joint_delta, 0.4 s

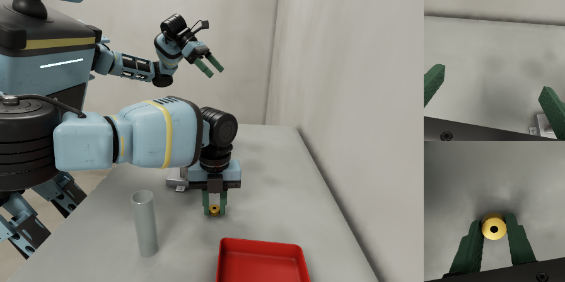R joints 106 29 -93 76 -95 81 -50, 587 -182 867, 1 0 -100, 99 14 1, 26. L joints 81 47 -30 125 -127 95 38, 541 248 1119, 73 -16 -67, -23 -97 0, 110. Torso joints 433. Base. Camera 628 -630 1251, -10 90 -42, 99 11 1

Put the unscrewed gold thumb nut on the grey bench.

R500500500501500500501524 L501500500499500500500500 B500500500
